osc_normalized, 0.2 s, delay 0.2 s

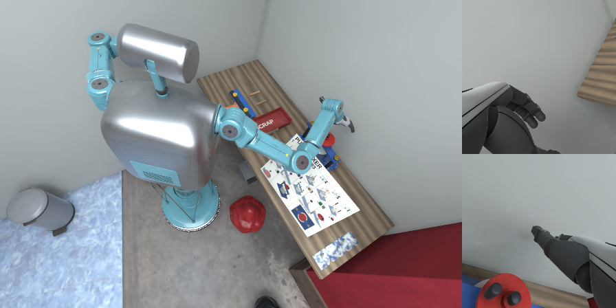R 300 -723 248, 0 -2 -100, 25 -97 2, 31, tips 67 95 80, 24 138 103, 3 143 112. L 423 132 277, 3 1 -100, -96 -29 -3, 46, tips 16 -16 125, 22 -77 125, 4 -77 125. Base. Camera -415 -286 1107, 46 3 -88, 22 -97 8

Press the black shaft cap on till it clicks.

[0.000, 0.000, 0.000, 0.000, 0.000, 0.000, 1.00, -0.044, -0.148, 0.072, -0.050, -0.356, 0.153, -0.001, -0.465, 0.055, 0.000, 0.000, 0.000, 0.000, 0.000, 0.000, 0.04, 0.000, 0.000, 0.000, 0.000, 0.000, 0.000, 0.000, 0.000, 0.000, 0.000, 0.000, 0.000]
